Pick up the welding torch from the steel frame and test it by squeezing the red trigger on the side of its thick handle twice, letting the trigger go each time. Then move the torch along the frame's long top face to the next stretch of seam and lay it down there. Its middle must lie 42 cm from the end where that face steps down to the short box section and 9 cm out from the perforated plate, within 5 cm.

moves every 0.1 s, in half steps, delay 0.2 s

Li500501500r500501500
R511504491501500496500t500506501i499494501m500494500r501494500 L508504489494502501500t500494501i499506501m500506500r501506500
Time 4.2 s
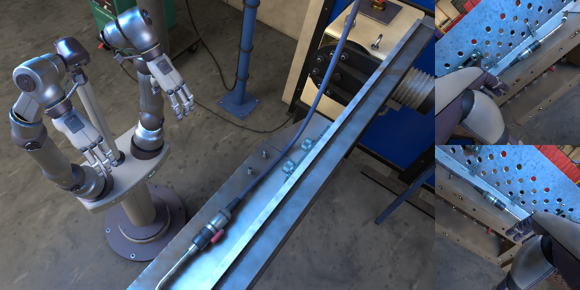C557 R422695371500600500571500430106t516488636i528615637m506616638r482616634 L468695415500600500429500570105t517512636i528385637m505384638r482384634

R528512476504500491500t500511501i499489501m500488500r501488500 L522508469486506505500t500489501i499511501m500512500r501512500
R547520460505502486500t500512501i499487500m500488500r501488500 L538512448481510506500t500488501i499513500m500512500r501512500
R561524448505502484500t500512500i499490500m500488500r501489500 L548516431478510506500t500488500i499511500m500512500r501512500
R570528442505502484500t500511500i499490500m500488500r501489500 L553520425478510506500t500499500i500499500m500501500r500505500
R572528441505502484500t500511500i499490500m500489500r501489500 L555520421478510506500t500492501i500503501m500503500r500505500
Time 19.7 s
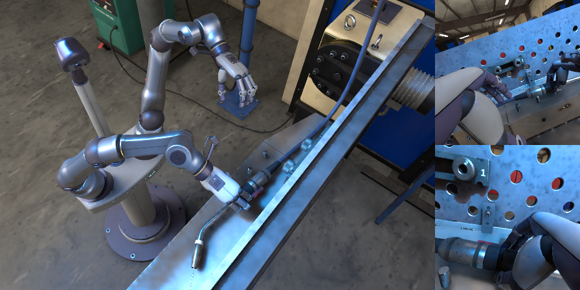C557 R526734357550586512555479419037t515524637i525577638m505578638r486572634 L519705427505587451429538559071t517492637i526405638m505404638r484404634

Rt500499500i500501500r500501500
R501502498t500498500i500501500m500501500r500502500
Rt500498500i500501499m500502500r500503500
Rt500497500i500503500m500503500r500504500
Rt501492500i501509500m500507500r499513500
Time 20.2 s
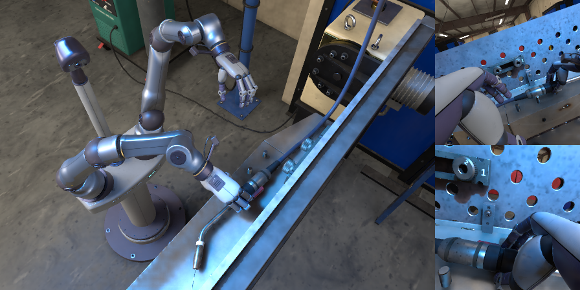C557 R526735357550586512555479419042t515521637i525579639m506580638r486573634 L519705427505587451429538559071t517492637i526405638m505404638r484404634

Ri501507500m500505500r499512500
Rt502493500i500504499m500503499
Rt501497500i500499499m500499499r500501500
R497496500498496499500t501493500i500504500m500504500r500505500
R491486499497490498500t500487499i501509500m500510500r499510500
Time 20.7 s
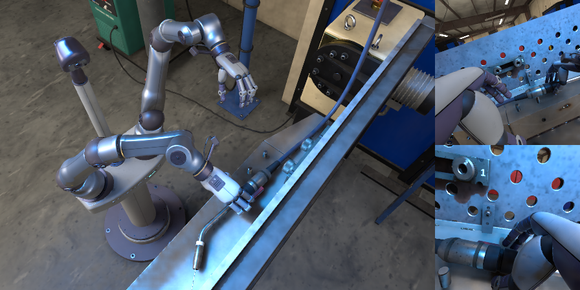C557 R526735356550586512555479419055t517515637i526586638m505586638r485587634 L519705427505587451429538559071t517492637i526405638m506404638r484404634

R478470496495488496500t500483499i501515500m500515500r499515500
R462456497495488496500t499491500
R443442500495486496500t499498501
R428438504495486496500m500502500
R415438512497490498500r500501500
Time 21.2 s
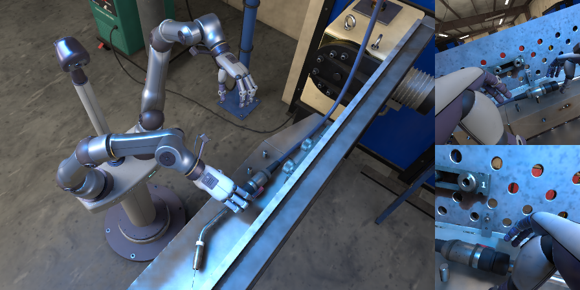C557 R518726356551585514563474427085t516499637i527601638m506601638r484601634 L519705427505587451429538559071t517492637i526405638m506404638r484404634

R408444517
R407454519
R403458521
R412466522
R424474519
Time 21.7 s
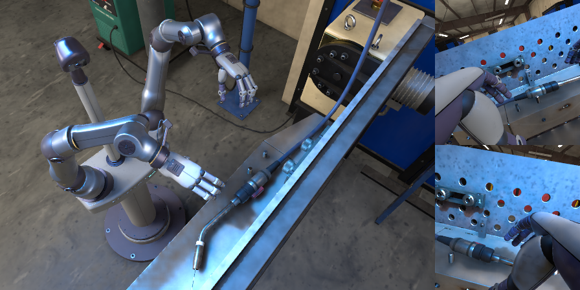C557 R494711360551585514566472430084t516501637i527602638m505602638r484602634 L519705427505587451429538560071t517492637i526405638m505404638r484404634

R452484512
R481494506
hold
hold
hold
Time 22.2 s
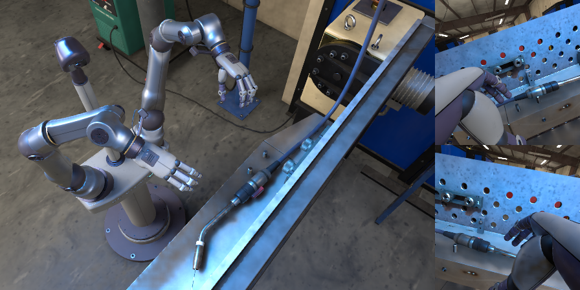C557 R483707363551585515566472430084t516501637i527602638m505602638r484602634 L519705427505587451429538559071t517492637i526405638m505404638r484404634

hold
hold
hold
hold
hold
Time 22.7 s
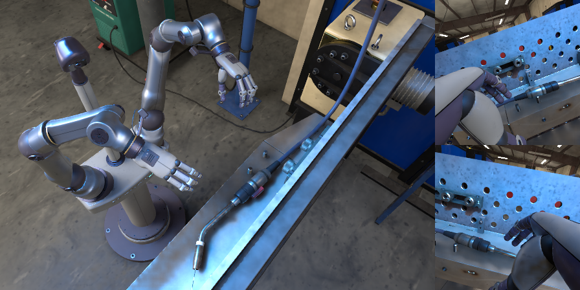C557 R483707363551585515566473430084t516501637i527602638m505602638r484602634 L519705427505587451429538559071t517492637i526405638m505404638r484404634

hold
hold
hold
hold
hold
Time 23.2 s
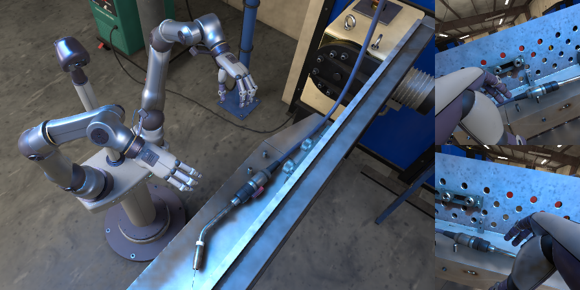C557 R483707363551585515566473430084t516501637i527602638m506602638r484602634 L519705427505587451429538559071t517492637i526405638m506404638r484404634

done
